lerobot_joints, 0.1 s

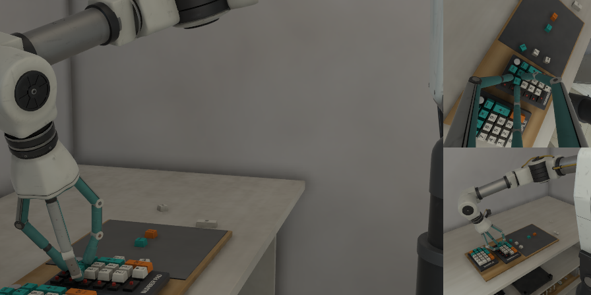R joints 77 -1 -101 58 -106 97 64, 519 25 47, -6 -42 -91, -100 6 4, 22, tips 0 -17 199, 16 9 200, -15 9 198. Torso joints 395. Base. Camera 138 891 399, 20 -96 -20, -98 -20 1
{"j1.pos": 77.1, "j2.pos": -0.9, "j3.pos": -100.9, "j4.pos": 57.5, "j5.pos": -105.6, "j6.pos": 96.9, "j7.pos": 64.3, "grip.pos": 12, "thumb_x.pos": 0.0, "thumb_y.pos": -16.5, "thumb_z.pos": 198.8, "index_x.pos": 15.8, "index_y.pos": 8.6, "index_z.pos": 199.6, "middle_x.pos": -15.2, "middle_y.pos": 8.6, "middle_z.pos": 198.5, "t1.pos": 395.4, "forward.pos": 0.0, "left.pos": 0.0, "turn_left.pos": 0.0}

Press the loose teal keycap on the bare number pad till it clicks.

{"j1.pos": 77.5, "j2.pos": -0.7, "j3.pos": -100.7, "j4.pos": 58.2, "j5.pos": -105.3, "j6.pos": 97.4, "j7.pos": 64.5, "grip.pos": 14, "thumb_x.pos": 0.0, "thumb_y.pos": -15.8, "thumb_z.pos": 198.8, "index_x.pos": 15.6, "index_y.pos": 9.0, "index_z.pos": 199.6, "middle_x.pos": -17.4, "middle_y.pos": 9.7, "middle_z.pos": 199.2, "t1.pos": 395.4, "forward.pos": 0.0, "left.pos": 0.1, "turn_left.pos": 0.0}
